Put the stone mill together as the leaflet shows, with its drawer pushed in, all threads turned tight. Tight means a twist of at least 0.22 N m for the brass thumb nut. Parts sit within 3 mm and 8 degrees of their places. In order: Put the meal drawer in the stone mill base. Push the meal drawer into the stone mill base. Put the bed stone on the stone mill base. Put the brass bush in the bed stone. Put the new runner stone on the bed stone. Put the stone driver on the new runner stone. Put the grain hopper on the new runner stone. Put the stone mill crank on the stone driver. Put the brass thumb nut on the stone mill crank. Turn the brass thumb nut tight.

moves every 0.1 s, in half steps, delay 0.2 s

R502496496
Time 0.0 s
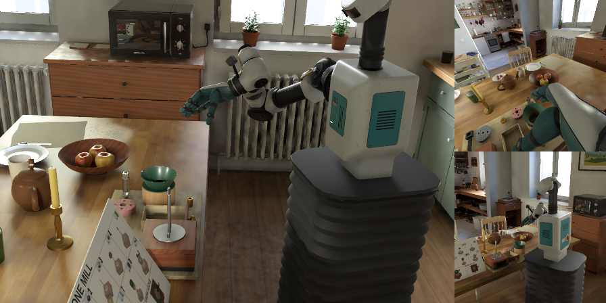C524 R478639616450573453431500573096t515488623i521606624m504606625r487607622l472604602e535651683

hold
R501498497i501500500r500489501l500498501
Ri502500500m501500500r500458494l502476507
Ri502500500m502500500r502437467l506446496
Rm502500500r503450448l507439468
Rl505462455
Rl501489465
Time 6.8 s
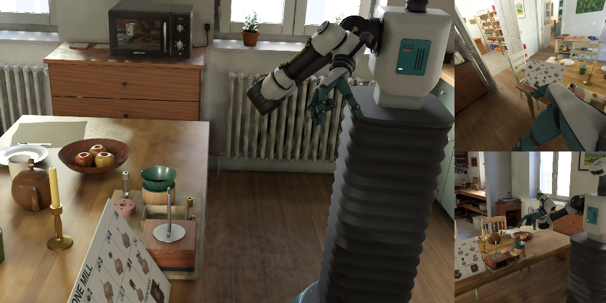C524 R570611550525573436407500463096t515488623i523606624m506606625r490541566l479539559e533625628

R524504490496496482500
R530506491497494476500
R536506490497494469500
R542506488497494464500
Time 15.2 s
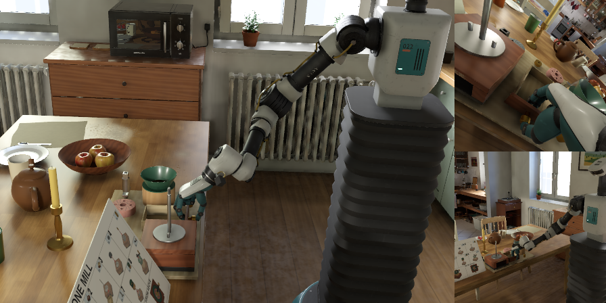C524 R476716596500600496400500500026t515527624i523568625m505568625r490540563l479539557e544641663

R507466500r500500497l500500498
R518438499
R548428494500502504500r500501497l500501498
R575428489501500509500
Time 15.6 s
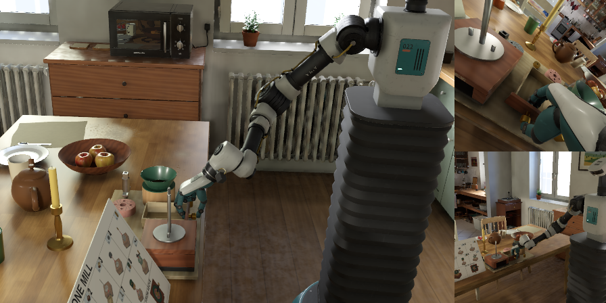C524 R477712596500600496400500500026t515527624i523568625m505568625r491540559l479539554e543639664

R591436480500498512500
R595446468500498512500r499501499l500501499
R597462455501496513500
R594478443500494516500
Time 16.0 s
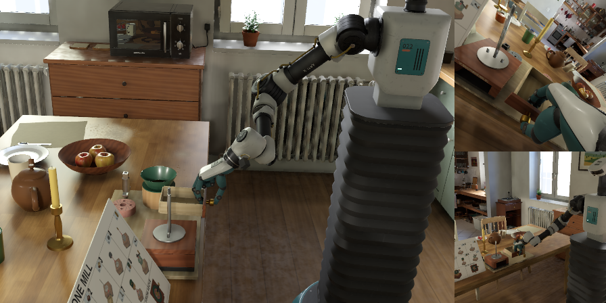C524 R493698593493600496400493499026t515527624i523568625m505568625r491541557l479540552e540635672

R590498436499494514500r500501499l500501499
R587516431499492514500
R576536433499490514500
R566552432497490511500
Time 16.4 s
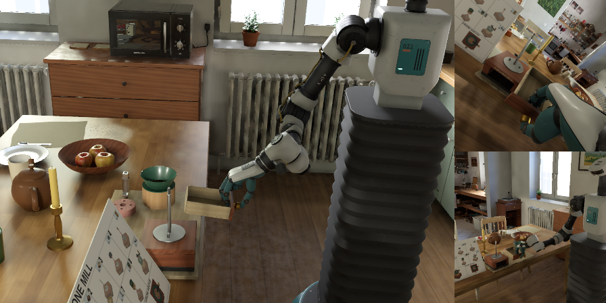C524 R512695580483598496402482495026t515527624i523568625m505568625r490542556l478541551e561652664

R544568438498488508500
R527580441498488508500
R512572455499490505500
R504554467498492504500
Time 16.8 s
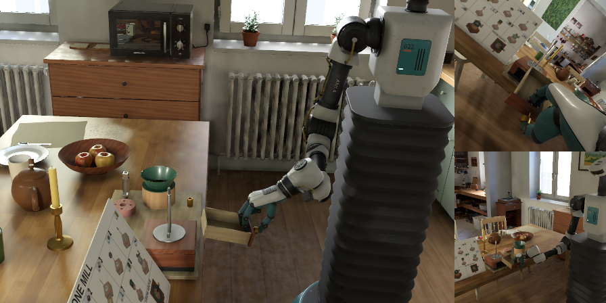C524 R524708566475597494404475487026t515527624i523568625m505568625r490543556l478542551e582661650

R500530484
hold
hold
hold
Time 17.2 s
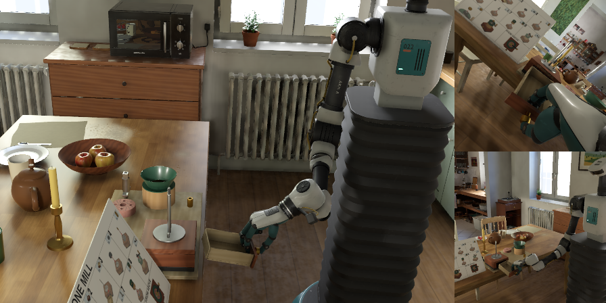C524 R525719560473596492405472483026t515527624i523568625m505568625r490543556l478542551e585661642

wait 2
R500496500t503537484
hold
R501496502
hold
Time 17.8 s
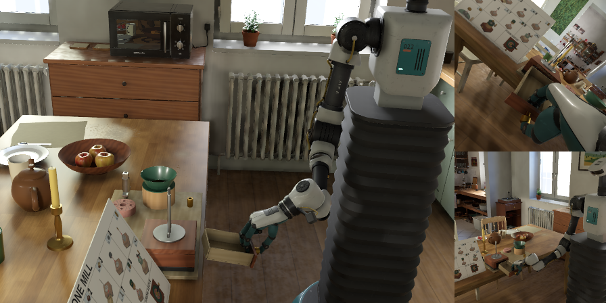C524 R524719560474596492405473483026t515527624i523568625m505568625r490543556l478542551e585661643

hold
hold
R490496499499498498500
R478496499500496496500
R477496500
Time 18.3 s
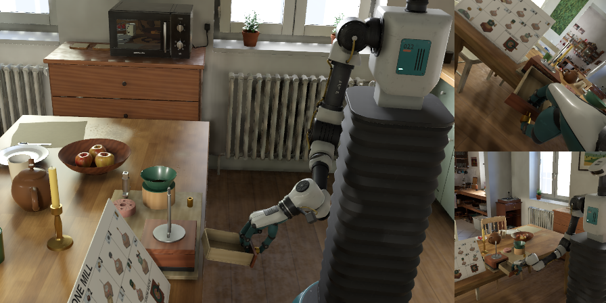C524 R524719560474596492405473483026t515527624i523568625m505568625r490543556l478542551e585661643

R480498503501502497500
R488502507501506495500
R492500507502510492500
R495490499503510489500
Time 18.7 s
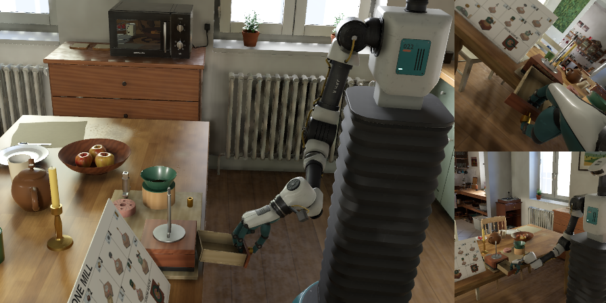C524 R519719560477597492404476483026t515527624i523568625m505568625r490543556l478542551e581660643

R494480490502510485500
R492476486501510483500
R493478488502510485500
R492478486502510487500
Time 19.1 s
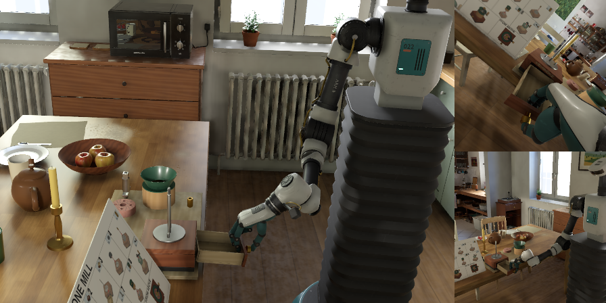C524 R518717559487599494402486490026t513527624i523567625m505568625r490543556l478542551e578659640

R491480489502510487500
R491482489502510487500
R491484489500508488500
R489488493500506493500
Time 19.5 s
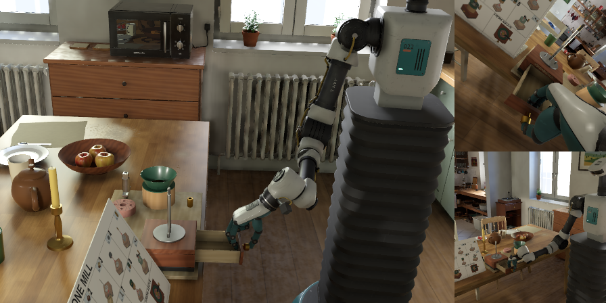C524 R516714557497600496400496497026t513526624i523567625m505568625r490543556l478542551e575657635

R487490494500504496500
R486492497501502497500
R486494499
R491496501
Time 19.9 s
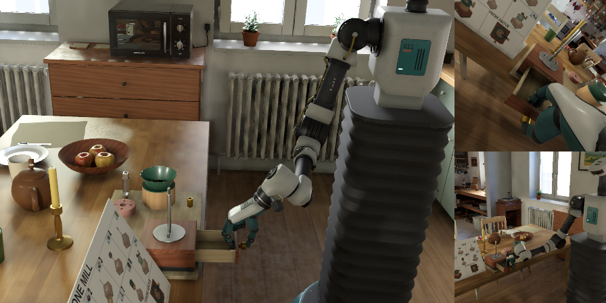C524 R513712555501600496400501501026t513526624i523567625m505568625r490543556l478542551e572656631

hold
Rt506538483i498481494
hold
R503496501
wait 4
R486496499
R468496498
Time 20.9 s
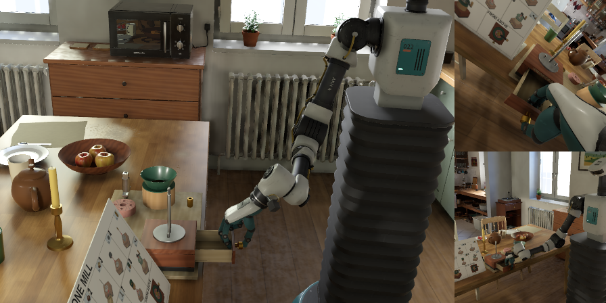C524 R512712555502600496400502501026t514527624i523568625m505568625r490543556l478542551e570655630

R460496499501500502500
R458496500499498503500
R460494499
R465494500
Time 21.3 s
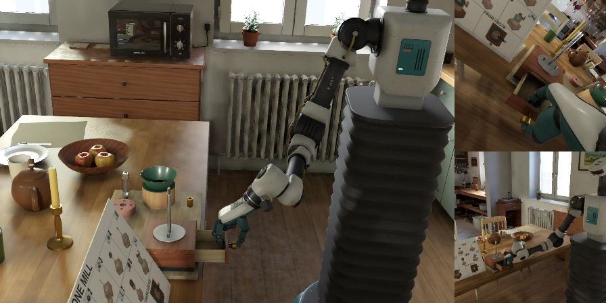C524 R506712555501600497400501501026t514527624i523568625m505568625r490543556l478542551e567653628

R481494500501500502500
hold
hold
hold
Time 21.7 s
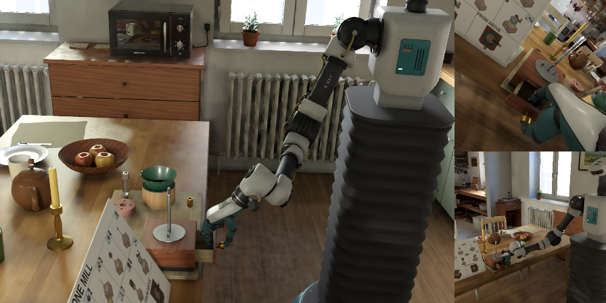C524 R498712555500600497400500500026t514527624i523568625m505568625r490543556l478542551e563651626

R501496502t503520494i499490498m500490497
Rt499500500i500499500m500499500
Rt500498500i500502500m500502500
Rt500496500i500504500m500504500
Rt500490500i500511500m500511500r500499502l500499501
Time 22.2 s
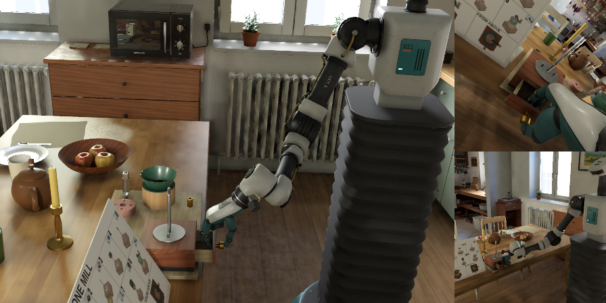C524 R498712555500600497400500500029t514524624i523569625m505569625r490543556l478542551e563651626

Rt501482499i500516500m500516500r500497503l501497503
Rt501487500i501511500m501511500r500498506l500499504
Rt501494500r500499504l500499503
Rr500500503l500501504
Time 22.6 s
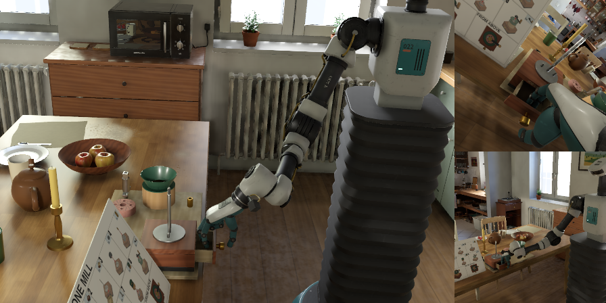C524 R498711555500600497400500500056t515511624i523582626m505582625r490540558l478540553e563651626

Rt500501500r500500502
Rr500500502
Rr500500502l500500502
R503484501r500500502
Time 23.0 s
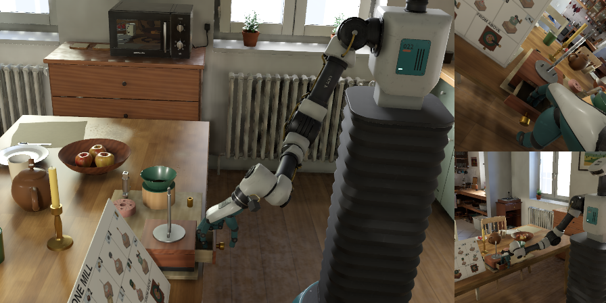C524 R498711555500600497400500500060t515509624i524584625m506584625r490540563l478540557e563651626

R503460501r500500502
R508452505497500507500l501499501
R519464512492498514500
R530482519487498522500
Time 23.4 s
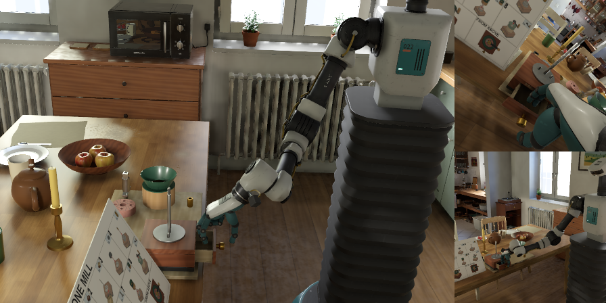C524 R498706555499600496400499500060t515509624i524584625m506584625r490540565l478540559e562651627

R537498522484498528500
R538506524481498530500
R539508525481496530500
R538512524482494532500
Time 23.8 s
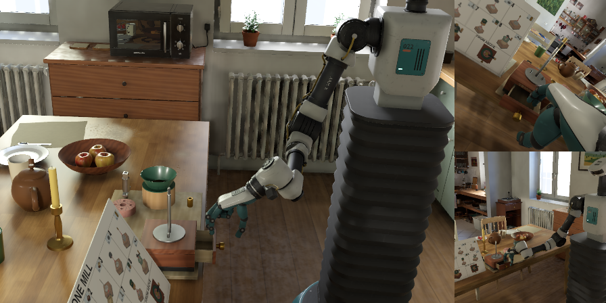C524 R504704558481597487402481500060t515509624i524584625m506584625r490540566l479539560e567655638

R534520521484494531500
R525534515487494522500
R511550507
R491546501
